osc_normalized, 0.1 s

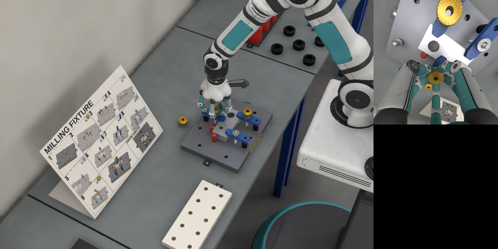R 510 11 99, 0 0 -100, 42 91 0, 27, tips 0 -20 145, 20 -7 145, 12 18 145, -12 18 146, -20 -7 146. Base. Camera 18 1176 1497, 30 -58 -76, -90 -44 -2

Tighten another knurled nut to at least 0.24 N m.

[0.000, 0.000, 0.000, 0.000, 0.004, -0.108, 0.85, 0.000, 0.000, 0.000, 0.005, 0.009, 0.005, 0.000, 0.000, 0.000, 0.000, 0.000, 0.000, 0.000, 0.000, 0.000, 0.000, 0.000, 0.000]
